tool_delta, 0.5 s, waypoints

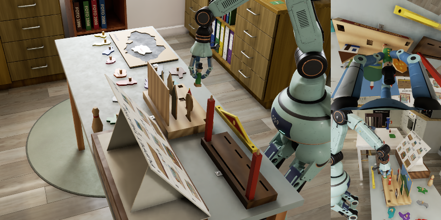R 147 836 1446, -7 98 -17, 13 -16 -98, 15, tips 0 -12 145, 16 9 146, -14 8 146. Base. Camera 1878, 0 58 82, 100 -1 0

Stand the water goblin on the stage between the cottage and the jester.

R450448564499498503498t500521486i469483477m530484476 B500500500
